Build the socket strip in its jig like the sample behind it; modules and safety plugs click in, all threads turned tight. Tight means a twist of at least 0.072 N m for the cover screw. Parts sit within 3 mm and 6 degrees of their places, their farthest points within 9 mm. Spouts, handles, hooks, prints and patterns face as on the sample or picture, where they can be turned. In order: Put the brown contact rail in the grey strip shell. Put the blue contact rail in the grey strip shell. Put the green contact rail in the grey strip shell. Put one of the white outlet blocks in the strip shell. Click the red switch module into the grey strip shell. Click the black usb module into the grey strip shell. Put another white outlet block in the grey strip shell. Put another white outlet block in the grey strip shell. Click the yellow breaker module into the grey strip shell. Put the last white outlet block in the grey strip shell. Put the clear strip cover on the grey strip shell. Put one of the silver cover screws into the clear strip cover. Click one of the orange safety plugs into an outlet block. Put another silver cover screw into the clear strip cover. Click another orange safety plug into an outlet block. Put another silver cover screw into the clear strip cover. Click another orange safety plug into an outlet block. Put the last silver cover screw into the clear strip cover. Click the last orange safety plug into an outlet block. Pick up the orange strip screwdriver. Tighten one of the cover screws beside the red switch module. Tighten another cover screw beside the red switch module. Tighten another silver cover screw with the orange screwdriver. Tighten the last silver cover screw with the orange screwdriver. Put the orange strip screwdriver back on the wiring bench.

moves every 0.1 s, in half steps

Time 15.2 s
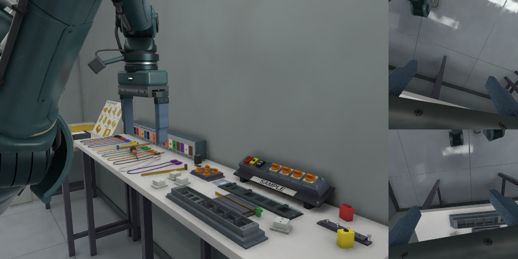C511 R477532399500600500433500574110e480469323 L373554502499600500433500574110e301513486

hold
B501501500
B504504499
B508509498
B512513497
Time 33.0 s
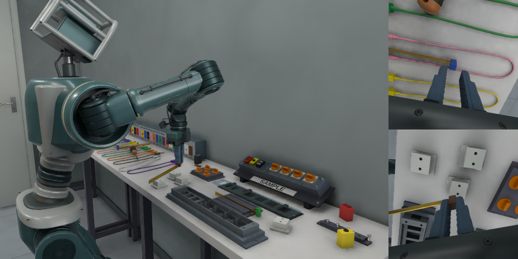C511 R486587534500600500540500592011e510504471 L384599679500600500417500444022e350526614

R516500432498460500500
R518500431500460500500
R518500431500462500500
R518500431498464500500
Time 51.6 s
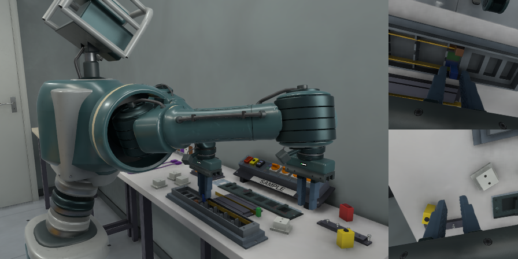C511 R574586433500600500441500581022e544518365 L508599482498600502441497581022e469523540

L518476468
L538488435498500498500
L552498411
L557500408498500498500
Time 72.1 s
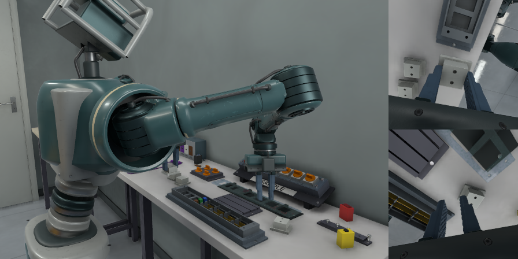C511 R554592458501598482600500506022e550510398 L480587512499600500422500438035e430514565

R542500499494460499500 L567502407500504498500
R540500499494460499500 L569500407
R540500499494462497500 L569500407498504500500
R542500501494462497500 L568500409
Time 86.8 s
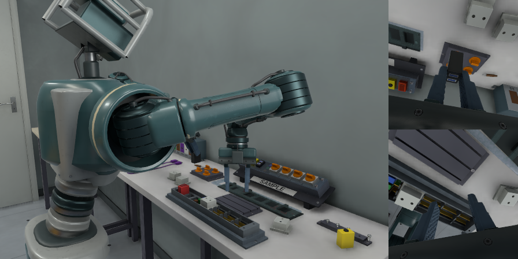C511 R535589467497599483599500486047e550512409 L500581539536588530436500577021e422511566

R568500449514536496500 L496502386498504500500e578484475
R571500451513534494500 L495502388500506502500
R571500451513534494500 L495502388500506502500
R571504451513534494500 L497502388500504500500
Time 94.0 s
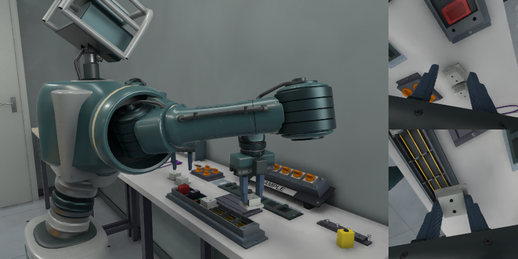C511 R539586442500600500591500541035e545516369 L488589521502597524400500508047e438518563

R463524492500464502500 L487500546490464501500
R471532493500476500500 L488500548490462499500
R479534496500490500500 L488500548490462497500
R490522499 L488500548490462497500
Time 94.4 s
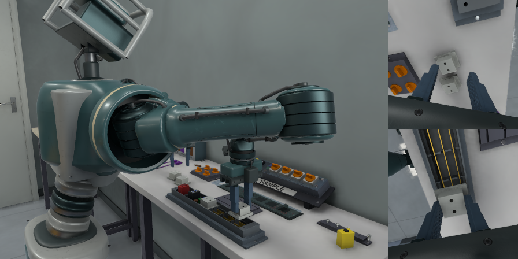C511 R532592441500600500582500557035e546518370 L485589531497599516402500481047e428519566

L489500546490464497500
R500502498500500500500 L489500546490462497500
R500500500 L489502546489462495500
L490504548489462495500
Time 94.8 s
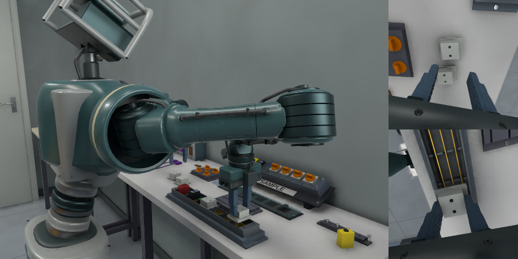C511 R532593441500600500582500557035e546518370 L482590541496600507411500454047e418521569

L490508548491464495500
L490520548491466493500
L492532547493468493500
L492538537496480497500
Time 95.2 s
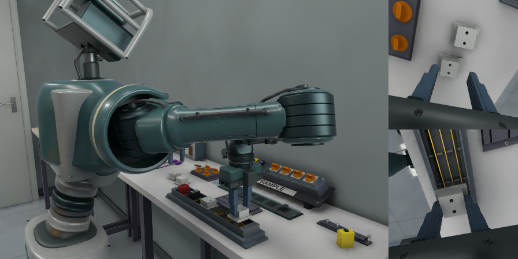C511 R532593441500600500582500557035e546518370 L480594551500600500426500433047e409524569

L497536523
L499522510
L500508502
hold
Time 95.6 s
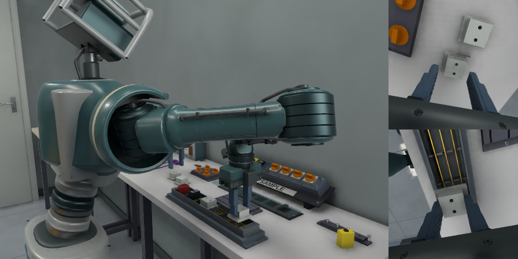C511 R532593441500600500582500557035e546518370 L479599554500600500428500431047e408526569

hold
R502512502
R505522505
R504524503
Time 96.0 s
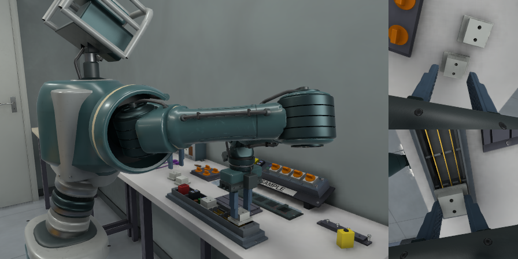C511 R532596441500600500582500557035e547519371 L479599554500600500428500431047e408526569

R502520502e503500510
R500518500
R500514502
R500510500
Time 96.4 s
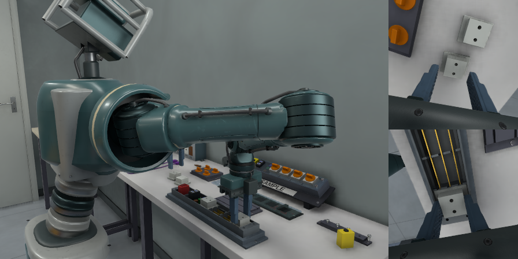C511 R533600442500600500582500557035e547520372 L479599554500600500428500431047e408526569

hold
hold
L496518500
L492536501
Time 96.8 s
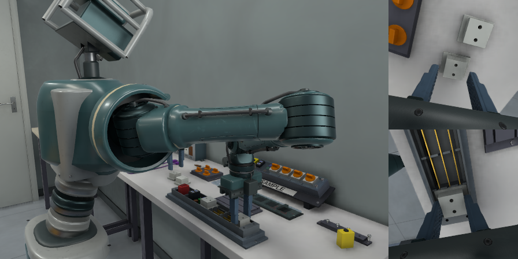C511 R533600442500600500582500557035e547520372 L479601554500600500427500431047e408526570

L494542501
L498536500
L500522500
hold
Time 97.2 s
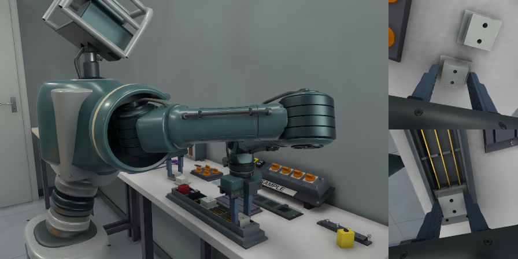C511 R533600442500600500582500557035e547520372 L478607554500600500428500431047e409529569

hold
hold
R500500500500498500511 L500500500500500500460
L500500500500500500460
L500500500500500500460
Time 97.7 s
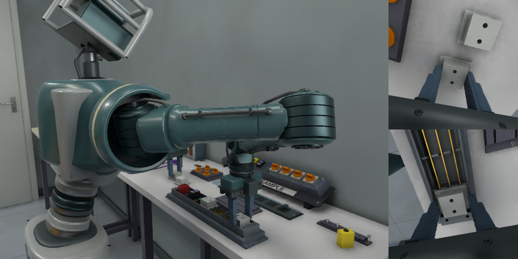C511 R533600442500600500582500558046e547520372 L478607554500600500428500431036e409529569

hold
hold
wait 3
R500484500e498500500 L502482498e500486500
R502468500e495488493 L501462494
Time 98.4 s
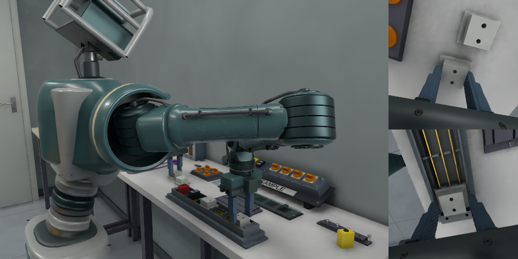C511 R533597442500600500582500558046e547520372 L478605554500600500427500431035e409528569

R517458494500502500500 L504438485
R537454489500506500500 L507422475
R569466484500514500500 L519418455500502500500e522464497
R596484476500520500500 L526432434500504500500
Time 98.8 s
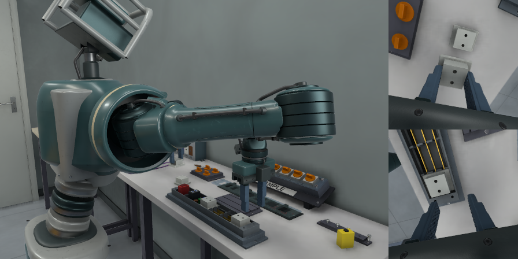C511 R543590439500600500586500552046e545517367 L481589547500600500427500432035e410523569

R610496473500524500500 L532458418500506500500
R610500473500524500500 L537482407
R610500473500524500500 L541496402500504500500
R610502473500524498500e503498508 L540500400500504500500e590490477
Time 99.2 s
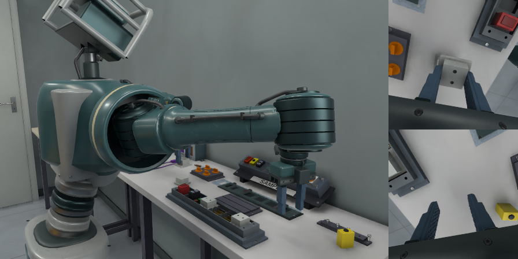C511 R566589433499600500593501536046e543519363 L490585527500600500425500434035e425520567

R610502473500524498500 L540502400500504500500e593490469
R610500475500524498500 L538500401500504500500e588492465
R604502475500522500500 L540500400498506500500e589498457
R594506477500518500500 L540500400e589500449
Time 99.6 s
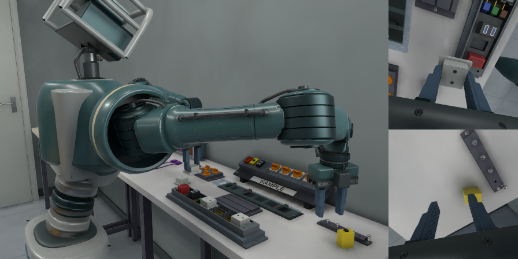C511 R589590428499600500598501520046e545519368 L499585506500600500422500437035e444518560

R568514482500512498500 L541502402500504500500e584496444
R539518491 L539500403500504498500e579498438
R516514496 L538500401500504498500
L540500400498504500500
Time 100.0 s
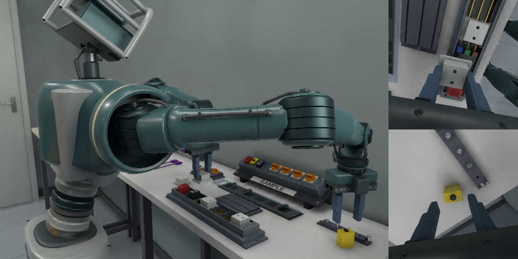C511 R596593426500600500599500516046e547520372 L508586485500600500421500439035e462518547

L541502402500506500500
R500500500 L539506403
L534522413
L528536430498502498500
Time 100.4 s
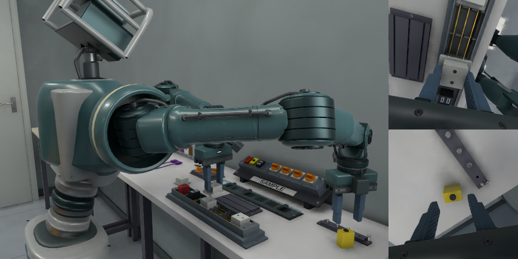C511 R596593426500600500599500516046e547520372 L516589466500600501419500441035e475520530

L519540457
L512536478
L505522493500500500500
hold
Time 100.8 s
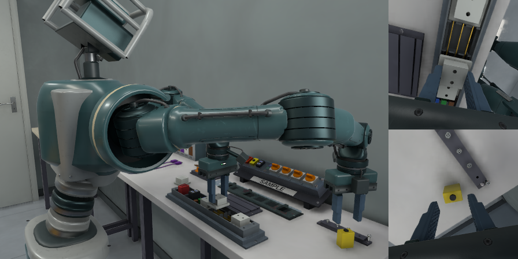C511 R596593426500600500599500516046e547520372 L518595462500600500419500442035e479524524

L500500500
hold
L498500500
L500510500
L500520502
L500524500
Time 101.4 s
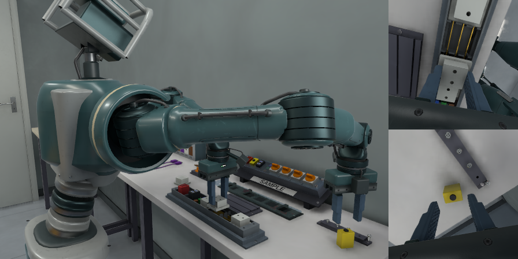C511 R596593426500600500599500516046e547520372 L518597462500600500419500442035e479526524

L500520500
L500518500
L500516500
L500510500
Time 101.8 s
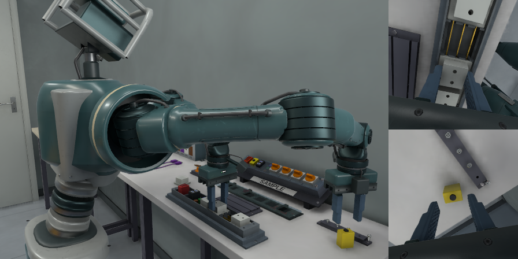C511 R596593426500600500599500516046e547520372 L518601462500600500419500442035e479528523

hold
hold
R500510498500504500500
R500522498500506500500
R500536496
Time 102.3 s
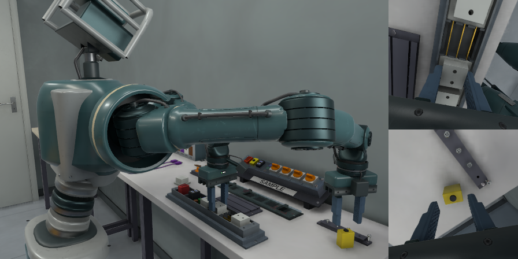C511 R596595426500600500599500514046e547521372 L518601462500600500419500442035e479528523

R500540498
R500534500
R500524500
R500512500
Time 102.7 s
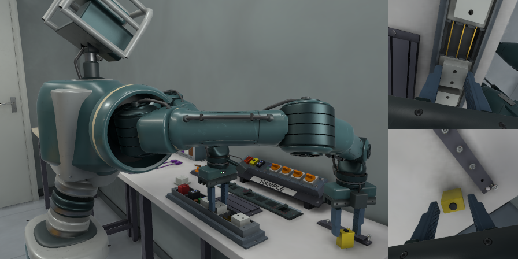C511 R596602425500600500599500514046e548523373 L518601462500600500419500442035e479528523

hold
hold
hold
R500500500500500500460 L500502500502500500512
R500500500500500500460
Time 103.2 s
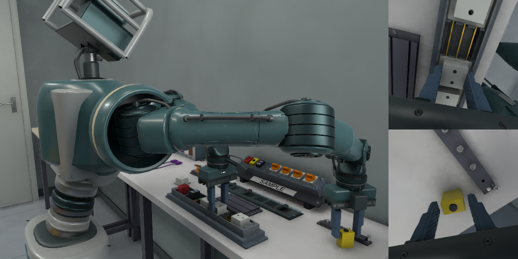C511 R596602425500600500599500514046e548524373 L518601462500600500419500442039e479528523

R500500500500500500460
R500500500500500500464
hold
hold
L500500500
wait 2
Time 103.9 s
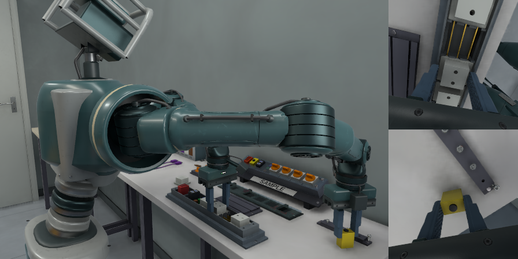C511 R596602425500600500599500514033e548524373 L518601462500600501419501442047e479528523

L500484500
R500496500 L498468502
R498480502 L495452513
R495460505 L487448528
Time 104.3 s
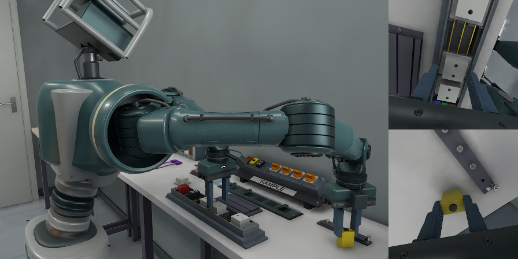C511 R596601426500600500599500514033e548523373 L517595463500600501419501442047e478525525

R483436510500498500500 L475458557
R472420517500496500500 L462474583500498502500
R450424534498492500500 L455488598500496502500
R429442549498490502500e496472500 L456494600
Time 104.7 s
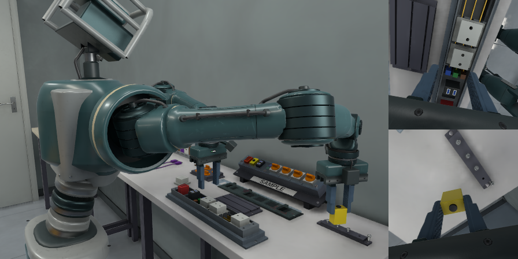C511 R590586430501600500599499517033e546518370 L510589478500600501420500440047e469520539

R416468556500488502500e499476506 L456496602500496500500
R409488561500486502500 L456496602
R407500564500486500500 L456498600500496500500e416492569
R407502564500488500500 L456498600e414492559
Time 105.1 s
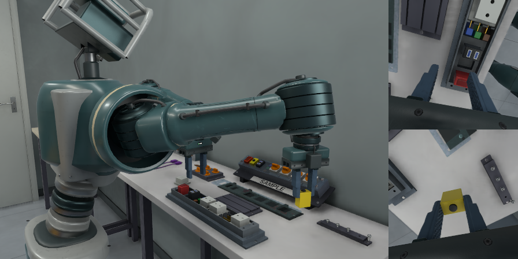C511 R571582442500600500597500526033e547514373 L500588499500600500421500438047e452519555

R407502564500488502500 L456496600500496500500
R407500564500486502500 L456496600500496500500
R407500562500486502500 L456496600500496502500
R407500562500488500500 L456496600500496502500
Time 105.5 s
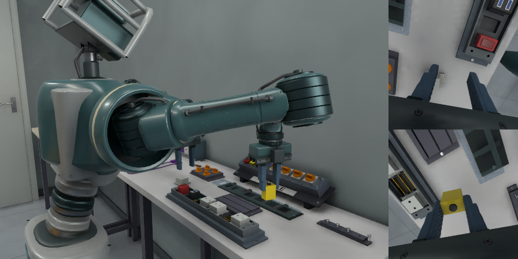C511 R551582455500600500594500535033e549512382 L490587520500600500423500436047e432519565

R407500564500488500500e509482571 L456496600
R407500566502486500500e505482578 L456498600500496500500
R409500563500486502500e502484580 L456496600500496500500
R409500561500486502500 L455496598500496500500
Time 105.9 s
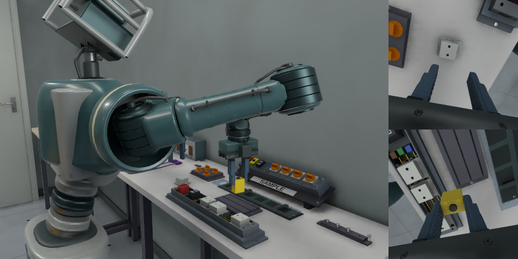C511 R532582469500600500590500544033e550509399 L480587542500600499425500434047e411521569

R409500561500488500500 L459496594
R407500564500488500500 L462496587502498500500e441502497
R409502563500486502500 L472496566e459500497
R409504563502488502500 L481498545e475502497
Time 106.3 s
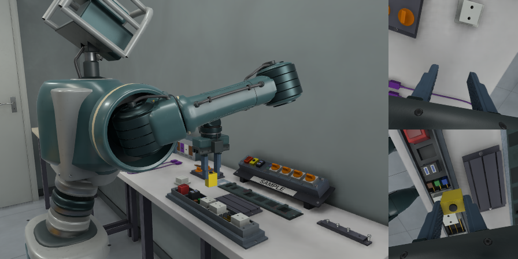C511 R512582482500600499585500553033e547507419 L472586559501600500426500433047e398522569

R418516556502490500500 L490502521e488498497
R429530549 Le494498499
R453536532
R476536517500498502500
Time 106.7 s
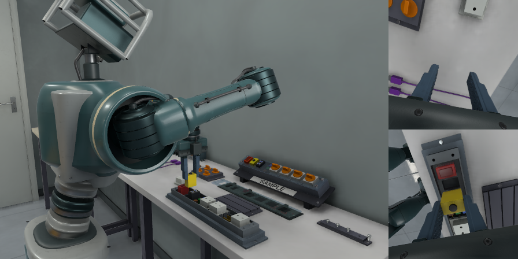C511 R497587492500600500583500556033e540510436 L470586562500600500426500433047e396522568

R493522505
hold
hold
hold
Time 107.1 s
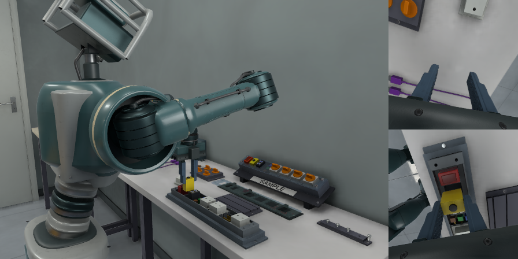C511 R496590493499600500582501557033e540512437 L471586562500600500426500433047e396522568

R500514502
R500526504502500500500
R500534502
R500532500e499512508
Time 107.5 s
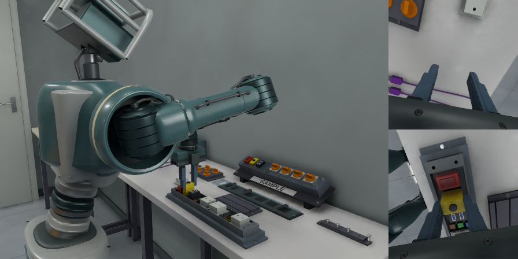C511 R496596493500600500582500557033e540514438 L471586562500600500426500433047e396522568

R500528500e495506511
R498524500e497508508
R500524500
R500526500
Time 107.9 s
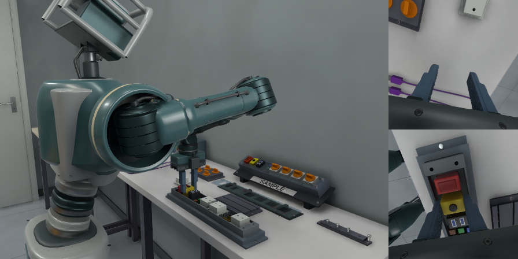C511 R496599493500600501582500557033e540515439 L470586562500600500426501433047e397521568

R500532500
R500538500
hold
hold
